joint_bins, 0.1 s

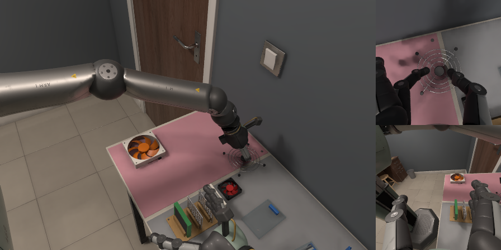R joints 44 64 -35 111 -66 47 137, 435 -153 277, -18 93 -33, 98 17 -7, 126, tips 0 -75 145, 23 74 147, 0 74 147, -23 74 147. L joints 87 -1 -120 35 -45 10 -150, 802 44 52, 42 -13 -90, -31 -95 0, 35, tips 0 27 145, 23 -102 130, 0 -26 147, -23 -103 129. Torso joints 766. Camera 285 -385 846, 37 58 -72, 85 -52 2

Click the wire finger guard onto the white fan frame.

128 128 128 128 128 128 128 255 128 128 128 128 128 128 128 128 128 128 128 128 128 128 128 128 128 128 128 73 128 128 128 128 128 128 128 128 128 128 128 128 128
